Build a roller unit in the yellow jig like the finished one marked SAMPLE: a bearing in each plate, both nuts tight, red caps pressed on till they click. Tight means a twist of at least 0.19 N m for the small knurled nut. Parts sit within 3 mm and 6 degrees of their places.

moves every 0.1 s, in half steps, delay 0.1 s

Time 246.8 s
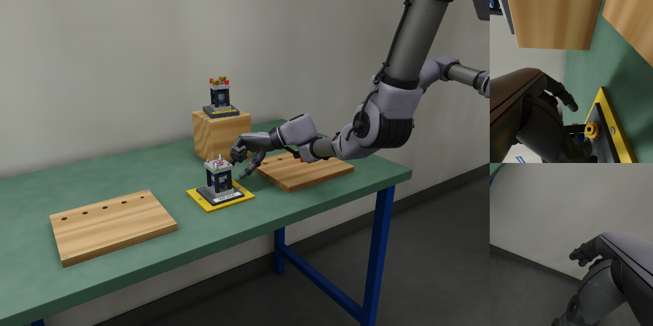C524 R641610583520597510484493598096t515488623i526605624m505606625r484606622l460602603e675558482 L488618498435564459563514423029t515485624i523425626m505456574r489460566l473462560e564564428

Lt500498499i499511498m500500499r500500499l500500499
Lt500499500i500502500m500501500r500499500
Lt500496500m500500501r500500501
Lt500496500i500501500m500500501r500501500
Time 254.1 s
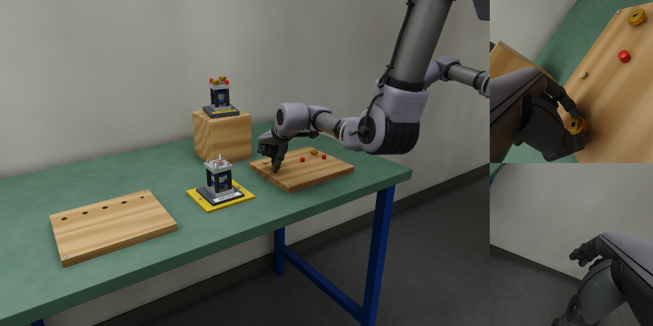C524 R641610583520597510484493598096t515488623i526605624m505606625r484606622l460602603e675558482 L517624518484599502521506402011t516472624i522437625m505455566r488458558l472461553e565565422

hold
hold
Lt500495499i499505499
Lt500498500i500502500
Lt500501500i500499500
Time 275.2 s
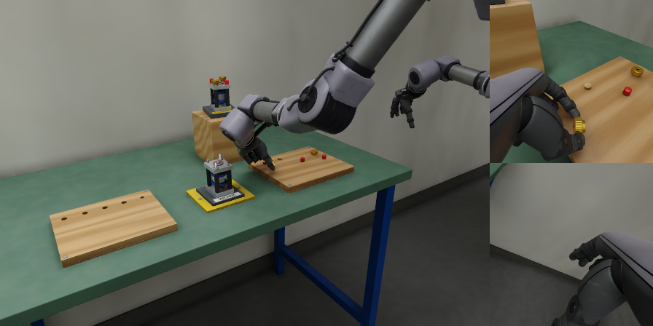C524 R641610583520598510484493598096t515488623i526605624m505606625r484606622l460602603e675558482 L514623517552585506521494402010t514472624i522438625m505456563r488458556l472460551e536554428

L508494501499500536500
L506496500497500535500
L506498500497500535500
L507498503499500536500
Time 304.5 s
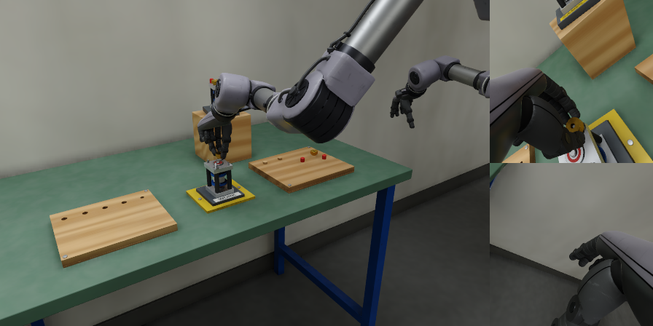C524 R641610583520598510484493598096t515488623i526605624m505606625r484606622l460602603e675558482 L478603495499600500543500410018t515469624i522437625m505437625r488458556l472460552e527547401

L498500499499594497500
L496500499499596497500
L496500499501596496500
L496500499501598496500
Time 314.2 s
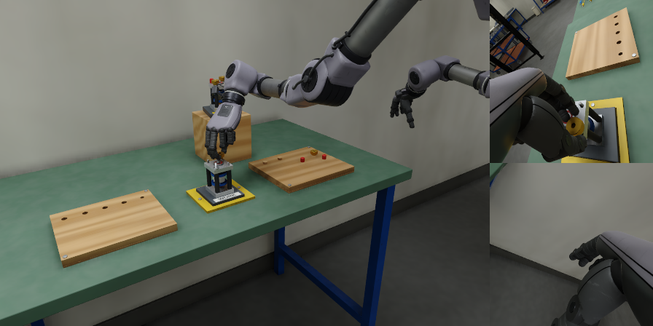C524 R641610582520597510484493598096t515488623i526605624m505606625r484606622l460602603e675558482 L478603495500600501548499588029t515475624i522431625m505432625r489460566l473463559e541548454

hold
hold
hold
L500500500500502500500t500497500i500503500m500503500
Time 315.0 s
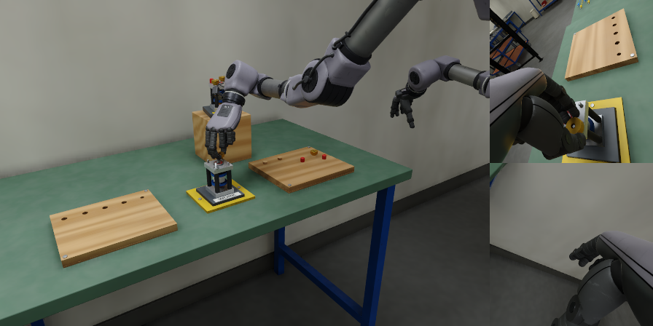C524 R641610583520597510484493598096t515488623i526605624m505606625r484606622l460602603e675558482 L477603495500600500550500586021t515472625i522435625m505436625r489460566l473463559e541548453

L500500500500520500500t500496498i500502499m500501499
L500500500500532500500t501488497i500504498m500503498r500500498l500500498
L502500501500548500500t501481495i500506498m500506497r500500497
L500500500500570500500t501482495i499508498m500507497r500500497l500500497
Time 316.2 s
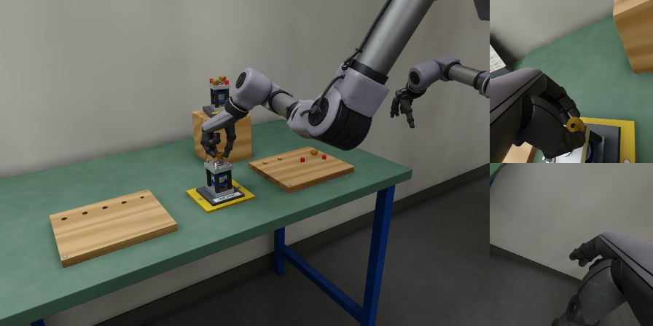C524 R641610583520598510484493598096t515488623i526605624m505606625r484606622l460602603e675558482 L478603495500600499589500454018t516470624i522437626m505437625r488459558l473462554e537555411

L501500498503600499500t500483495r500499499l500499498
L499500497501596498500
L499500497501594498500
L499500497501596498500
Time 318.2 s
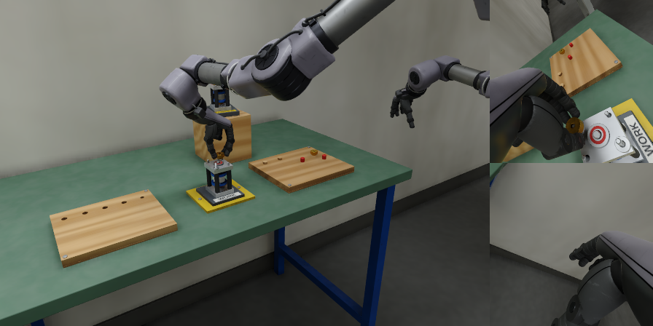C524 R641610583520598510484493598096t515488623i526605624m505606625r484606622l460602603e675558482 L478603495500600500423500436021t514471624i522435626m505435626r488458556l473461551e514536429

L501502498500418500500t501504500i500496500m500496500
L503500499502408501500t500504500i500496500m500497500
L502500501502408501500i500498500r500500501l500500501
L501500503503408499500t500501500r500501503l500501503
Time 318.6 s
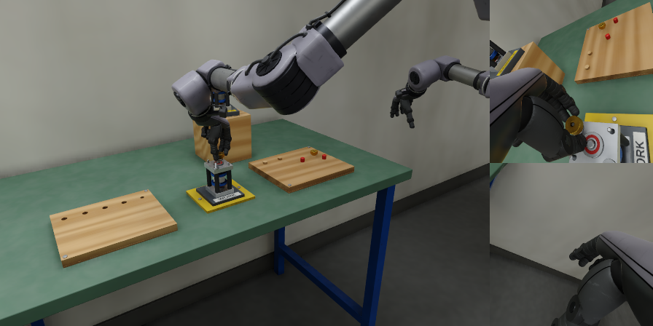C524 R641610582520598510484493598096t515488623i526605624m505606625r484606622l460602603e675558482 L478603494499600499469499405028t515474624i522431626m505432626r488458556l473461551e515538409

L504502501504406500500i500501500r500501503
L503500503502404501500r500501505l500501504
L501500503501396503500r500501506l500500504
L499500504501392503500l500500504
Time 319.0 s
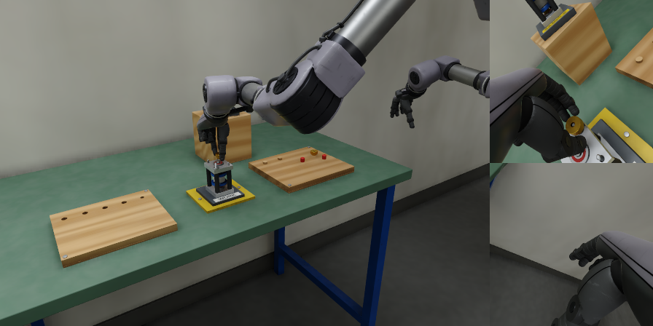C524 R641610582520598510484493598096t515488623i526605624m505606625r484606622l460602603e675558482 L478603495502600500537499407029t515475624i522431626m505431626r489459560l473462554e523544400

L497500501499386502500r500500503l500500503
L497500501497384501500r500500502
L499500504497384503500l500500501
L499500502497380503500
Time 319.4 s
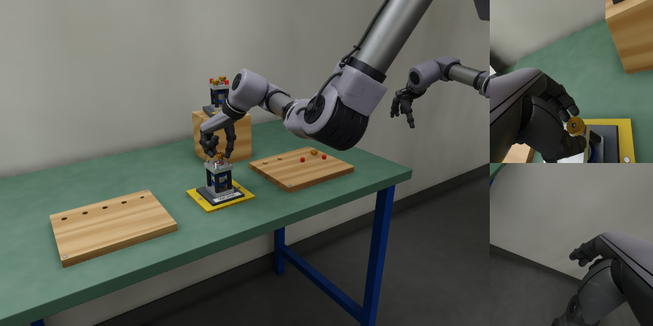C524 R641610583520597510484493598096t515488623i526605624m505606625r484606622l460602603e675558482 L478603495502600501593499464029t515475624i522431626m505431626r489460565l473462559e538556412

L499500502497380501500
L499498502497382501500
L499498502496380500500
L500498500496386499500
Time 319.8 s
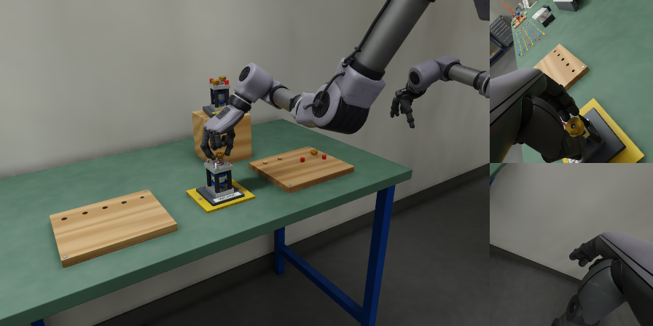C524 R641610583520597510484493598096t515488623i526605624m505606625r484606622l460602603e675558482 L477603495500600502587499549029t515475624i522431626m505431626r489460566l473462559e544556437

L500496500496426499500
L501496498496472500500
hold
hold
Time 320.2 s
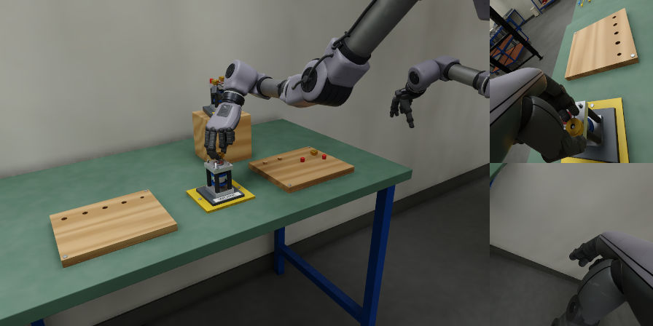C524 R641610583520597510484493598096t515488623i526605624m505606625r484606622l460602603e675558482 L477603495500600501548499588029t515475624i522431626m505431626r489460566l473462559e541548454

L500500500498502499500t500499500i500503500m500502500
L500502500500504500500t500495500i499506500m500506500
L500502500500506500500i499506500
L500500500500510500500t500496500i499507499m500506499
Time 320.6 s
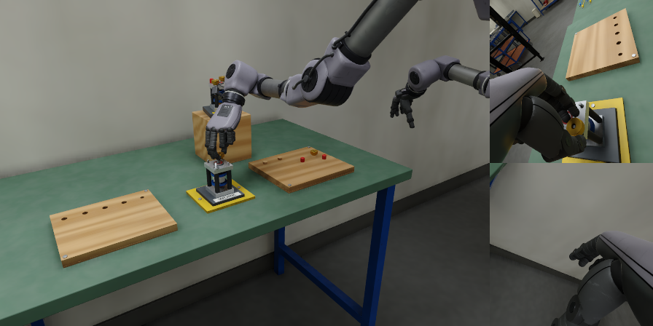C524 R641610583520597510484493598096t515488623i526605624m505606625r484606622l460602603e675558482 L477603495500600500549500587025t515473624i522434626m505434626r489460566l473462559e541548454

L500500500500514500500t500501500i500502500m500506500
L500500500500520500500t501496499i500504499m500502499
L501500503500532500500t501488497i500506498m500504498r500500498l500500499
L501500503500548500500t501483495i499508497m500506496r500500497l500500497
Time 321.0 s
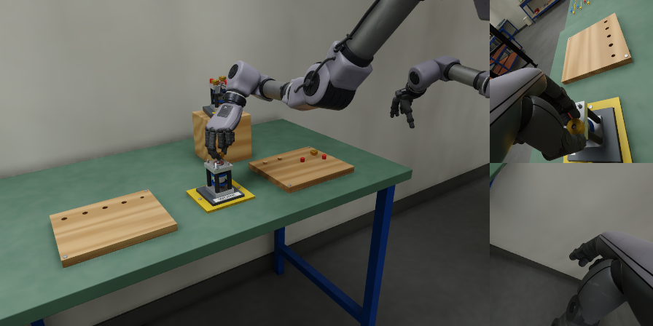C524 R641610583520598510484493598096t515488623i526605624m505606625r484606622l460602603e675558482 L477603495500600500558500581020t515473625i522437626m505438626r489460566l473462559e542550451

L502500501500570500500i499509497r500500497
L500500500500588500500m500507497r500500497l500500498
L500500500502596501500i499510497m500508497r500500497l500500498
L502500501503600499500t501484495r500500497l500500498
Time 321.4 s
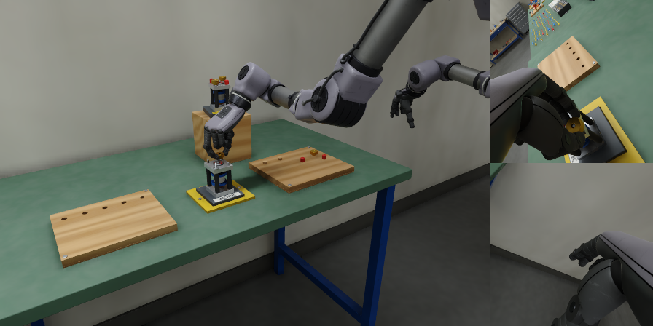C524 R641610583520598510484493598096t515488623i526605624m505606625r484606622l460602603e675558482 L478603495500600500590500544018t515470624i522437626m505437625r489460562l473462556e545556437

L500500500501598498500r500499497l500500498
L503500499500600500500r500499497l500499498
L503500499502598501500
L501500498503598499500
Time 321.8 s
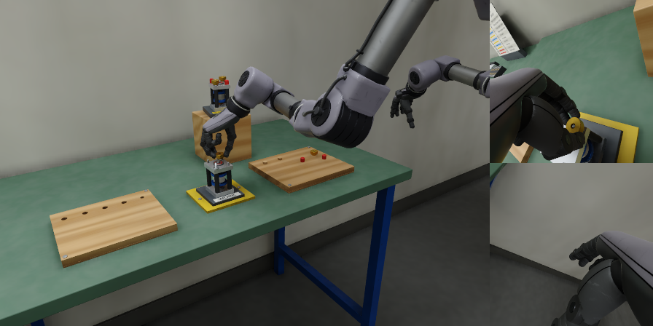C524 R641610583520598510484493598096t515488623i526605624m505606625r484606622l460602603e675558482 L478603495500600499596500471018t515470624i522437626m505437625r488459558l473462554e540557416

L501500498501600498500r500499499l500499498
L501500498501598498500
L501500498501596496500
L499500497501596496500
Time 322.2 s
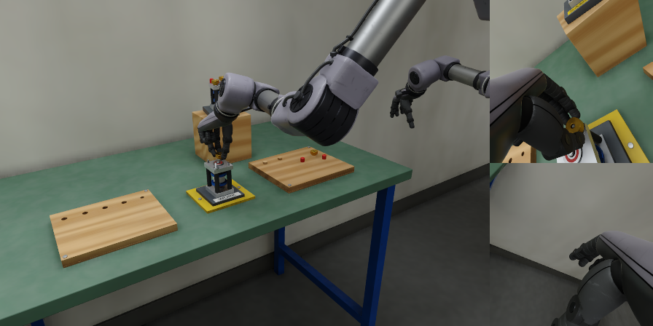C524 R641610583520598510484493598096t515488623i526605624m505606625r484606622l460602603e675558482 L478603495499600499552500414018t514470624i522438626m505437625r488458557l472460551e527548402

L499500497501594498500
L499500497501596498500
L499500497499596497500
L497500497499598497500r500499499l500499500
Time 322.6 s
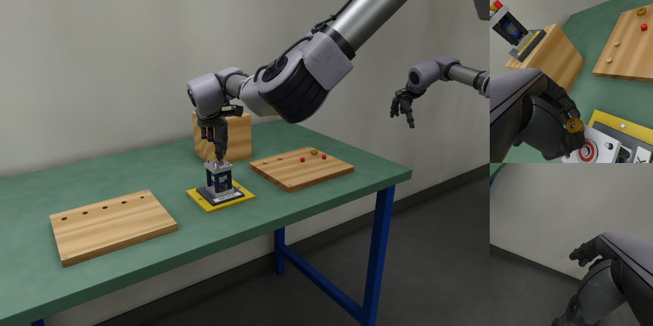C524 R641610583520597510484493598096t515488623i526605624m505606625r484606622l460602603e675558482 L478604495499600500483500402018t515470624i522438626m505437625r488458556l472460551e516539405

L496500499499598497500
L496500499499598497500
L501498498499568497500
L503498499498528499500
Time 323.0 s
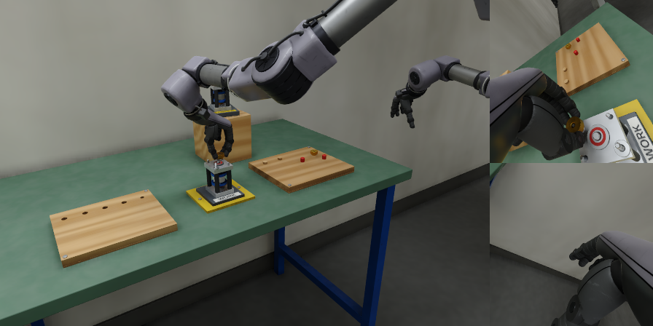C524 R641610583520597511484493598096t515488623i526605624m505606625r484606622l460602603e675558482 L478604495499600501421500438018t515470624i522437626m505437625r488457556l472460551e514536430

hold
hold
L500498500498494499500t501487496i499509497m500507497
L500498500498490499500t500494499i500504499m500503499
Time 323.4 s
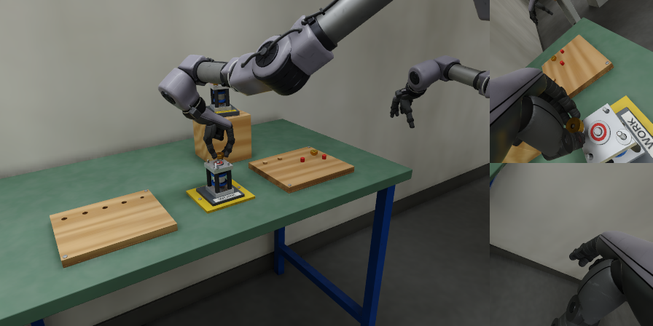C524 R641610583520597510484493598096t515488623i526605624m505606625r484606622l460602603e675558482 L478603495500600501414500449018t515470624i522438626m505438625r488457556l472459551e515535435

L500498500500486500500t501500500i500499500m500499500
L498498499500484500500t501500500
L498500499500476500500t501500500i500499500m500499500
L500500500500462500500i500499500m500499500
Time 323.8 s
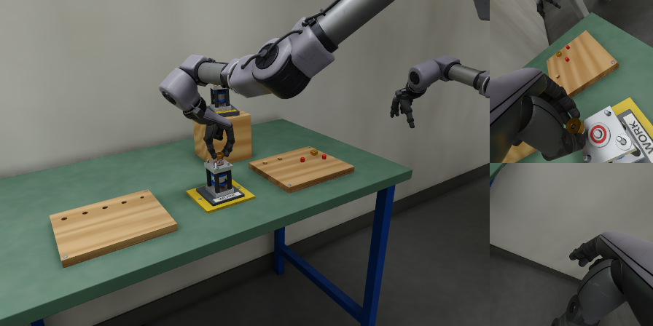C524 R641610583520598510484493598096t515488623i526605624m505606625r484606622l460602603e675558482 L478603495500600500419500441021t515472624i522436626m505436626r488457556l472459551e515536432

L501500498500440500500t500502500i500498500m500498500
L501500498500418500500t500504500i500496500m500497500
L502502501502408501500t500503500
L502500501503406499500t500500499
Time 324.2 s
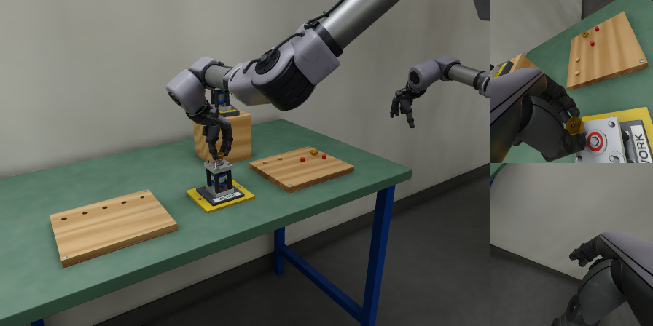C524 R641610583520598510484493598096t515488623i526605624m505606625r484606622l460602603e675558482 L478603495499600499452499413026t515474624i522433626m505434626r488457556l472459551e514538415

L502500501503406499500t500499500i500499500m500499500r500501503l500501502
L501500503502406501500r500502504l500502503
L503500503504404501500r500501505l501502505
L501500503501400503500t500501500r500501506l500502505
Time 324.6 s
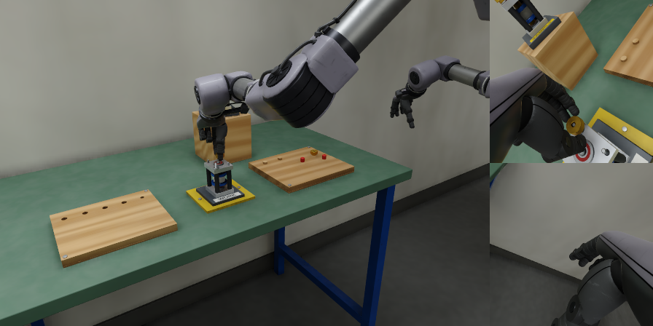C524 R641610582520598510484493598096t515488623i526605624m505606625r484606622l460602603e675558482 L478603495501600499520499402028t515474624i522431626m505432626r488458558l472461553e520542401

L499502502499392502500r500501505l500501504
L499502504499386502500r500501504l500500503
L499500502499384502500
L499500502499382504500l500500501
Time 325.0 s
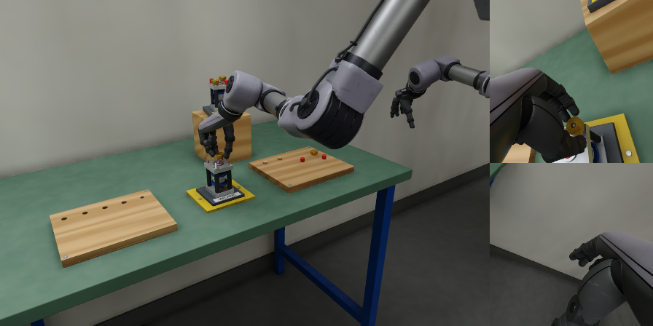C524 R641610583520597510484493598096t515488623i526605624m505606625r484606622l460602603e675558482 L478603495502600501584499445029t515475624i522431626m505432626r489460565l473462558e534554408

L499500502497382503500r500500501
L499500502497380501500
L499498502497382501500
L499498502496380499500
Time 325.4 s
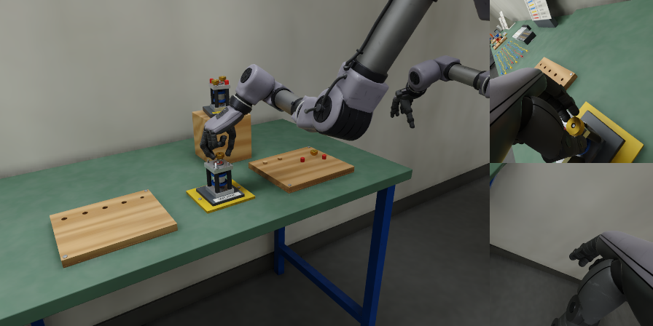C524 R641610583520597511484493598096t515488623i526605624m505606625r484606622l460602603e675558482 L478603495501600502596499529029t515475624i522431626m505432626r489460566l473462559e544557431

L499498502496388499500
L500496500496426500500
L503496499496470500500
L503500497
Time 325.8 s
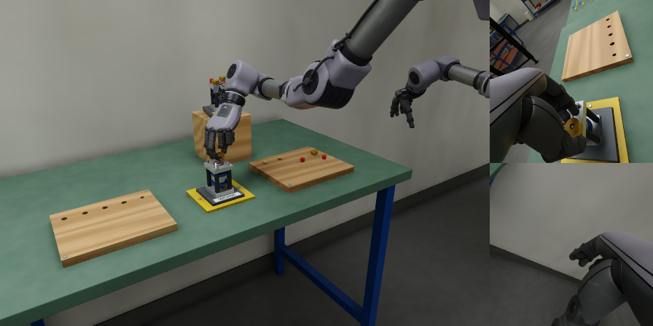C524 R640610583520597511484493598096t515488623i526605624m505606625r484606622l460602603e675558482 L477603496500600501550499586029t515475624i522431626m505432626r489460566l473462559e541548453

hold
L500500500t500499500i500503499m500502499
L500502500500502500500t500496500i499507499m500506499
L500502500500504500500m500505500
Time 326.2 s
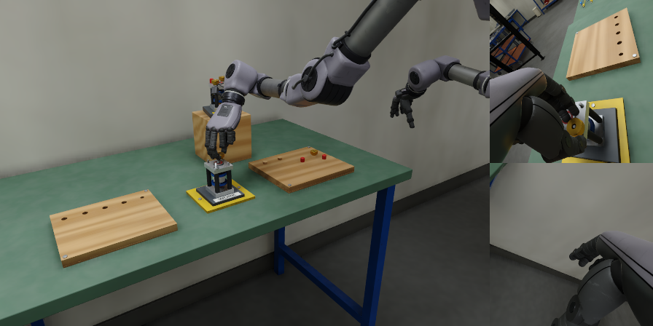C524 R641610583520597510484493598096t515488623i526605624m505606625r484606622l460602603e675558482 L477603495500600500548500588028t515475624i522432626m505432625r489460566l473462559e541547454

L500502500500506500500t500496500m500504500
L500502500500508500500t501500500i500499500m500500499
L502502501500514500500t501494499i500502500m500502499r500500499l500500499
L502500501500518500500t501488496i500506498m500505498r500500497l500500497
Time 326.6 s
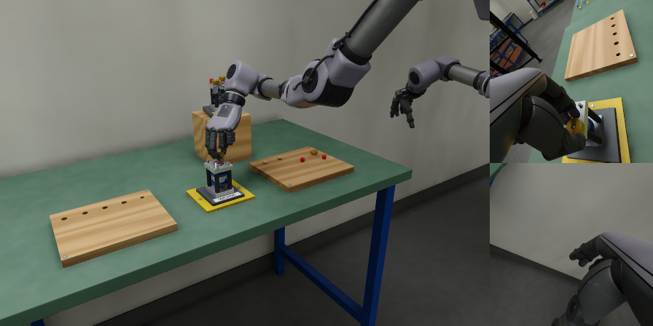C524 R641610583520597510484493598096t515488623i526605624m505606625r484606622l460602603e675558482 L477603495500600500552500586021t515472624i522436625m505437625r489460566l473462559e541548453

L500500500500530500500t501484495i499509497m500508497
L500500500500546500500r500500497l500500498
L500500500500568500500t500485496i499509498r500500497l500500498
L500500500500586500500r500500497l500500498
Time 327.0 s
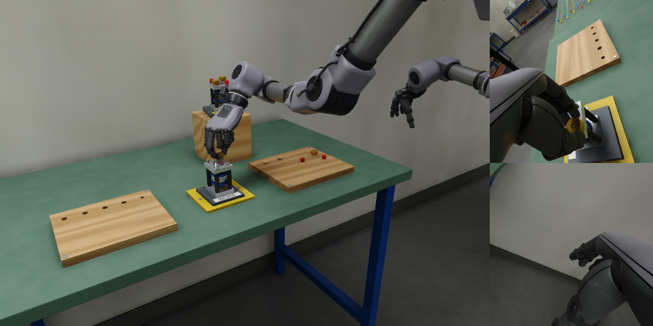C524 R641610583520598510484493598096t515488623i526605624m505606625r484606622l460602603e675558482 L478603495500600500570500571018t516470624i522437625m505438624r489460563l473462556e543552447

L500500500502596501500r500500497l500500498
L501500498502602501500r500499497l500499498
L501500498500602500500
L501500498501598498500r500499498l500499498
